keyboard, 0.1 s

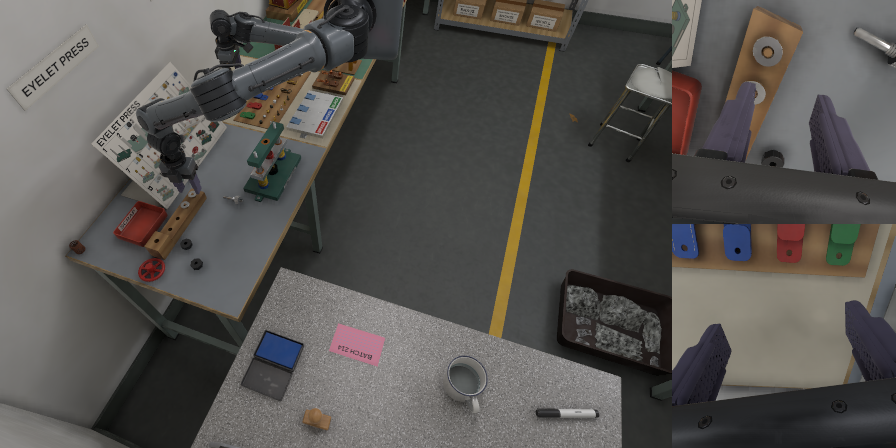R -423 984 1368, 0 100 0, -12 0 -99, 94. L -503 1010 837, 1 100 0, 99 -1 -14, 46. Base. Camera 1919, -3 83 56, 100 4 0

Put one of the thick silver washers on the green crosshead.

L> a9 f5 s5 q1
